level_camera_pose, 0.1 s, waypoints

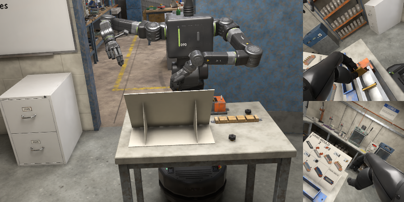R -194 419 1489, 25 89 -38, 13 -42 -90, 27, tips 14 26 125, 23 68 126, 6 67 125, -10 40 66, -21 39 59. L 109 615 1543, 0 99 13, 100 0 -2, 1, tips 15 -40 125, 24 -56 126, 6 -56 125, -10 -42 56, -22 -41 51. Base. Camera 765, -3 40 92, 100 7 0
R452605622525589462513458410027t500500500i500500500m500500500r500500500l500500500 L527654636500599513600500498001t500500500i500500500m500500500r500500500l500500500 B500500500

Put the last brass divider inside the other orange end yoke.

Ri500500499m499500500r500500499 L524657637500599512600500498000t502483494i498508497m500508496l501501501
